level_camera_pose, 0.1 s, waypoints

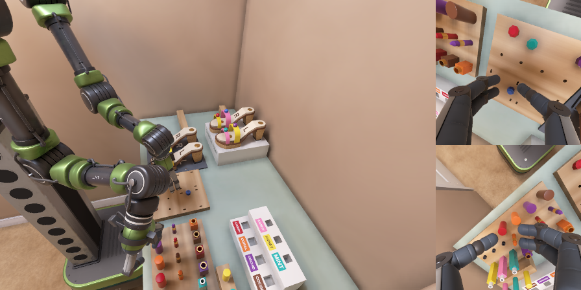R -163 591 236, 0 100 0, 32 0 95, 28, tips 0 -24 129, 12 22 130, -12 22 131. L -144 641 509, 24 95 -21, -47 30 83, 28, tips 0 23 146, 12 -22 147, -12 -22 147. Base. Camera 1539, 3 64 77, 100 -5 0
R459648309500600500532500595028t500500500i500500500m500500500 L464660377524595479453530583028t500500500i500500500m500500500 B500500500

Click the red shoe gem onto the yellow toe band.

R459648309500600500532500595029 L463661372525595480428532562027 B501500500
